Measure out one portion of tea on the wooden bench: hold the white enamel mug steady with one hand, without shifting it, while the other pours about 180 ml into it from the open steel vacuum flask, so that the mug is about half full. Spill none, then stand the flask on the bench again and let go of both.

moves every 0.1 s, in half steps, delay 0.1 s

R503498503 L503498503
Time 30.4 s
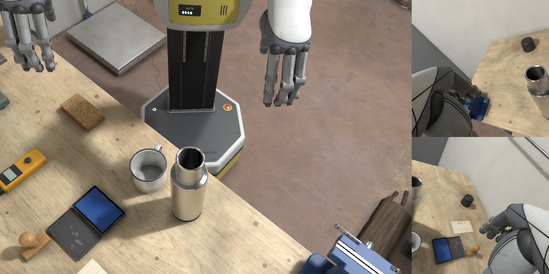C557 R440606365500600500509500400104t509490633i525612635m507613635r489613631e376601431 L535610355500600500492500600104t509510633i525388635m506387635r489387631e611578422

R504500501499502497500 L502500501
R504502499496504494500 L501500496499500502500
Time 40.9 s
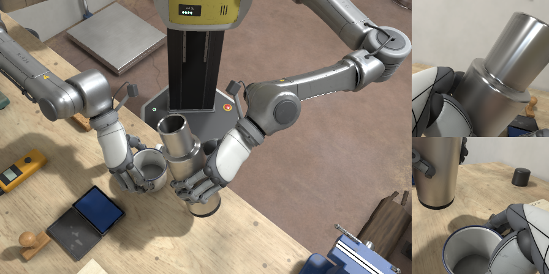C557 R477688345550587503506501400075t511505634i525597635m506596635r489592631e379629416 L499659328429570501519517597052t513484633i525418634m507414635r489408631e614637402

Rt500512500 L504532508478498470500t502455486
Rt499512500 L507534504480500470500t502455486
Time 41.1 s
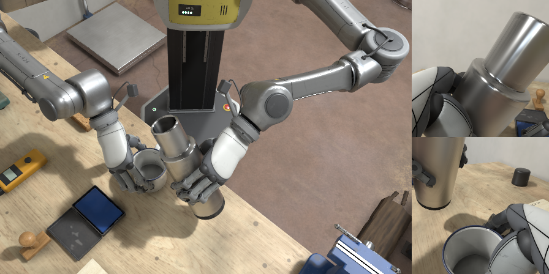C557 R477688345550587503506500400075t511505634i525597635m506596635r489592631e379629416 L499663329437577495520522595052t513484633i525418634m507414635r489408631e613638401

Rt499511500 L510536501480500470500t502455486
Rt499511500 L514526496481500473500t501455486e489492494
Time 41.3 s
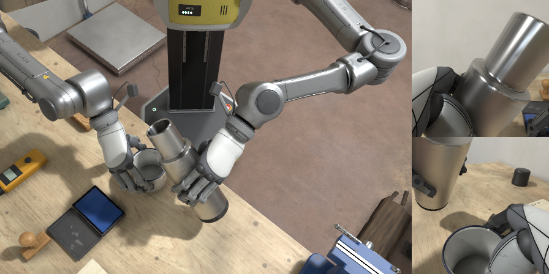C557 R477688345550587503506500400075t511505634i525597635m506596635r489592631e379629416 L500667329445583489522527594052t513484633i525418634m507414635r489408631e612639401

Rt499512500 L516516495483500474500t501455486
Rt499512500 L516506495486500479500t501455486
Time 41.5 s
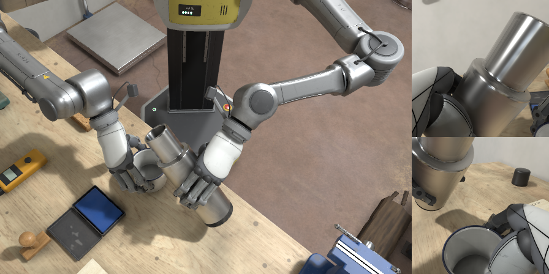C557 R477688345550587503506501400075t511505634i525597635m506596635r489592631e379629416 L501671328453587483525531592052t513484633i525418634m507414635r489408631e611639400

Rt499512500 L511502497488500484500t501455486
Rt499512500 L508500501492500487500t501455486
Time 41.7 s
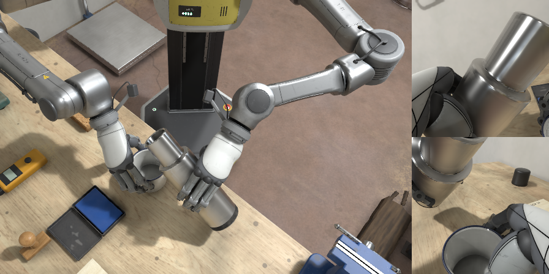C557 R477688345550587503506501400075t511505634i525597635m506596635r489592631e379629416 L503673327460589479527534590052t513484633i525418634m507414635r489408631e611638400

Rt499512500 L506498502494500492500t501455486
Rt499512500 L503496503497500495500t501455486
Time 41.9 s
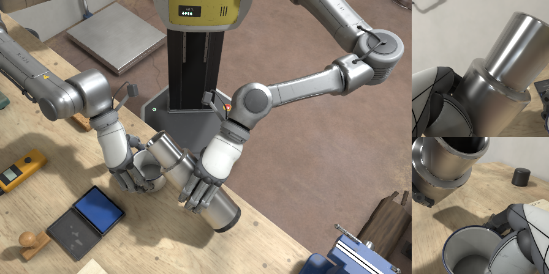C557 R477688345550587503506501400075t511505634i525597635m506596635r489592631e379629416 L504674326465590475529535589052t513484633i525419634m507414635r489408631e610638400

Rt499512500 Lt501455486
Rt499512500 Lt501455486
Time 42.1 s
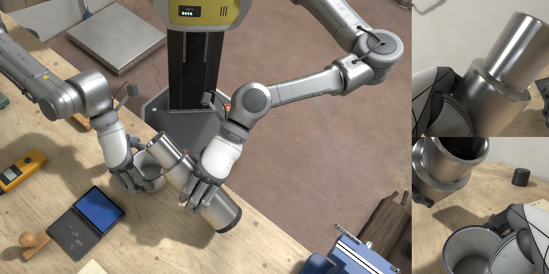C557 R477688345550587503506500400075t511505634i525597635m506596635r489592631e379629416 L504674326466591475529536589052t513484633i525419634m507414635r489408631e610638400

Rt499512500 Lt501455486
Rt499512500 Lt501455486
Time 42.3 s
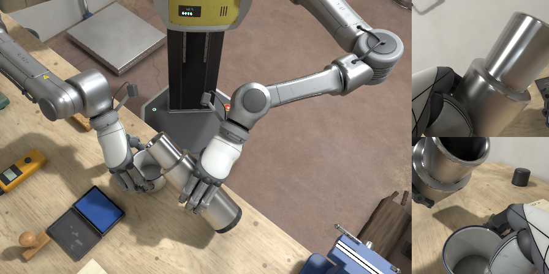C557 R477688345550587503506501400075t511505634i525597635m506596635r489592631e379629416 L504674326466591475529535589052t513484633i525419634m507414635r489408631e610638400

Rt499512500 L505494504497500497500t501455486
Rt499512500 L506496502494500492500t501455486
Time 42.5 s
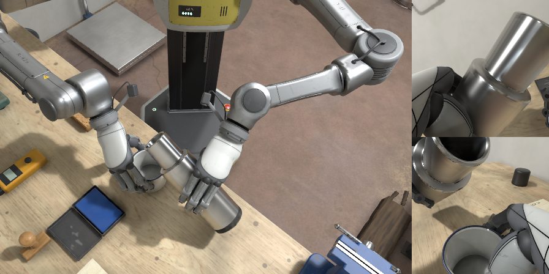C557 R477688345550587503506501400075t511505634i525597635m506596635r489592631e379629416 L504674326466591475529535589052t513484633i525419634m507414635r489408631e610638400

Rt499512500 L508500501493500489500t500455486
Rt499512500 L506502500492500487500t500455486
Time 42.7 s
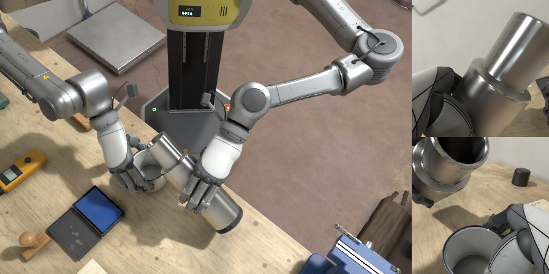C557 R477688345550587503506501400075t511505634i525597635m506596635r489592631e379629416 L505675326468591474530536588052t513484633i525419634m507414635r489408631e610638400

Rt499512500 L508506501490500486500t500455486
Rt499512500 L508508501490500484500t500455486
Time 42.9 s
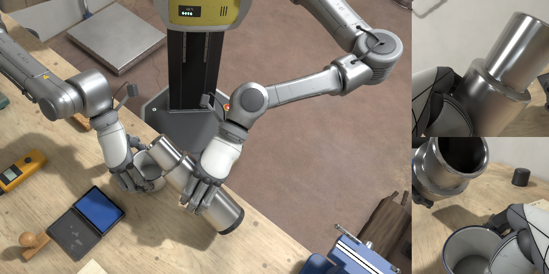C557 R477688345550587503506500400075t511505634i525597635m506596635r489592631e379629416 L505676325471591471532537587052t513484633i525419634m507414635r489408631e610638399

Rt499512500m501496500 L508508501490500484500t500455486i499523496
Rt499512500 L506506500490498484500t500455486
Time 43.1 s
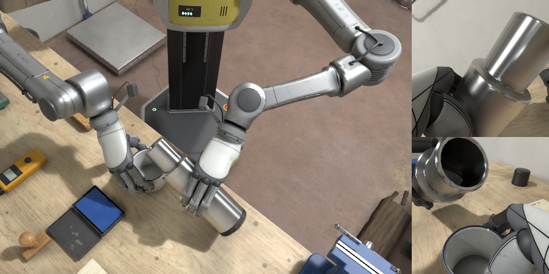C557 R477688345550587503506501400075t511505634i525597635m506596635r489592631e379629416 L506678324477592467534539586052t513484633i525419634m507414635r489408631e609638399

Rt499512500 L506506500492498487500t500455486
Rt499512500m500496500 L504506501493500489500t500454485
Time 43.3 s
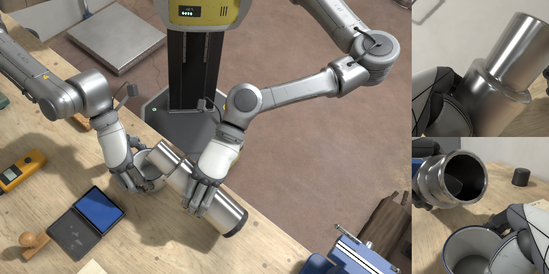C557 R477688345550587503506501400075t511505634i525597635m507596635r489592631e379629416 L507679324481592465535540585052t513484633i526419635m507414635r489408631e608638399

Rt499512500 L503504503493500489500t500454485
Rt499512500 L503504503495500490500t500454485
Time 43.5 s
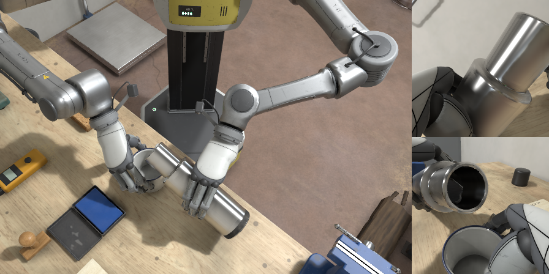C557 R477688345550587503506501400075t511505634i525597635m507596635r489592631e379629416 L507680323484591463536541584052t513484633i526419635m507414635r489408631e607639398

Rt499512500 L503502503494500492500t500454486
Rt499512500 L504500501494500492500t500454486
